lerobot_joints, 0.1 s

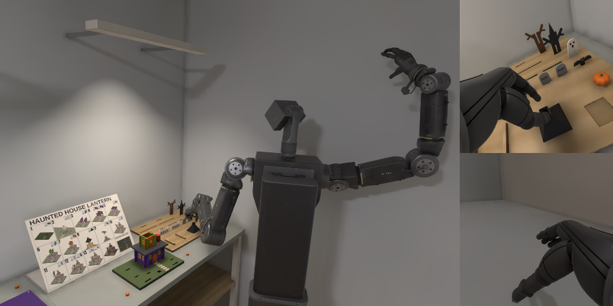R joints 38 109 59 85 128 -60 -17, 128 -361 960, 96 28 -6, -8 45 89, 81, tips 13 -10 103, 18 89 104, 3 90 105, -11 90 102, -24 88 86. L joints -15 13 28 113 0 -66 52, 383 468 82, 27 -9 -96, -41 -91 -3, 12, tips 13 -22 105, 13 -57 106, 5 -37 62, -8 -34 55, -18 -32 49. Torso joints 855. Base. Camera -1123 108 818, 97 11 -21, 12 -99 6
{"right_j1.pos": 38.0, "right_j2.pos": 109.0, "right_j3.pos": 58.6, "right_j4.pos": 84.9, "right_j5.pos": 128.0, "right_j6.pos": -60.0, "right_j7.pos": -16.6, "right_grip.pos": 100, "right_thumb_x.pos": 12.6, "right_thumb_y.pos": -10.4, "right_thumb_z.pos": 103.3, "right_index_x.pos": 17.7, "right_index_y.pos": 89.1, "right_index_z.pos": 104.2, "right_middle_x.pos": 3.3, "right_middle_y.pos": 89.7, "right_middle_z.pos": 105.2, "right_ring_x.pos": -10.5, "right_ring_y.pos": 90.0, "right_ring_z.pos": 102.1, "right_little_x.pos": -23.7, "right_little_y.pos": 87.9, "right_little_z.pos": 85.7, "left_j1.pos": -15.4, "left_j2.pos": 12.6, "left_j3.pos": 28.0, "left_j4.pos": 112.7, "left_j5.pos": 0.3, "left_j6.pos": -66.0, "left_j7.pos": 52.2, "left_grip.pos": 15, "left_thumb_x.pos": 12.8, "left_thumb_y.pos": -22.4, "left_thumb_z.pos": 104.8, "left_index_x.pos": 13.1, "left_index_y.pos": -56.8, "left_index_z.pos": 105.7, "left_middle_x.pos": 5.5, "left_middle_y.pos": -36.7, "left_middle_z.pos": 62.3, "left_ring_x.pos": -7.9, "left_ring_y.pos": -33.6, "left_ring_z.pos": 55.2, "left_little_x.pos": -17.8, "left_little_y.pos": -32.3, "left_little_z.pos": 49.4, "t1.pos": 854.6, "forward.pos": 0.0, "left.pos": 0.0, "turn_left.pos": 0.0}

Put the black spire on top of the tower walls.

{"right_j1.pos": 38.0, "right_j2.pos": 109.0, "right_j3.pos": 58.6, "right_j4.pos": 84.9, "right_j5.pos": 128.0, "right_j6.pos": -60.0, "right_j7.pos": -16.6, "right_grip.pos": 100, "right_thumb_x.pos": 12.5, "right_thumb_y.pos": -10.3, "right_thumb_z.pos": 103.3, "right_index_x.pos": 17.8, "right_index_y.pos": 89.0, "right_index_z.pos": 104.3, "right_middle_x.pos": 3.3, "right_middle_y.pos": 89.6, "right_middle_z.pos": 105.3, "right_ring_x.pos": -10.6, "right_ring_y.pos": 89.9, "right_ring_z.pos": 102.2, "right_little_x.pos": -23.7, "right_little_y.pos": 87.8, "right_little_z.pos": 85.8, "left_j1.pos": -15.5, "left_j2.pos": 12.6, "left_j3.pos": 28.1, "left_j4.pos": 112.5, "left_j5.pos": 0.4, "left_j6.pos": -65.7, "left_j7.pos": 52.2, "left_grip.pos": 15, "left_thumb_x.pos": 13.0, "left_thumb_y.pos": -22.3, "left_thumb_z.pos": 104.8, "left_index_x.pos": 13.1, "left_index_y.pos": -56.9, "left_index_z.pos": 105.7, "left_middle_x.pos": 5.4, "left_middle_y.pos": -36.6, "left_middle_z.pos": 62.2, "left_ring_x.pos": -8.0, "left_ring_y.pos": -33.5, "left_ring_z.pos": 55.2, "left_little_x.pos": -17.6, "left_little_y.pos": -32.3, "left_little_z.pos": 49.5, "t1.pos": 854.6, "forward.pos": -0.1, "left.pos": 0.3, "turn_left.pos": 0.0}
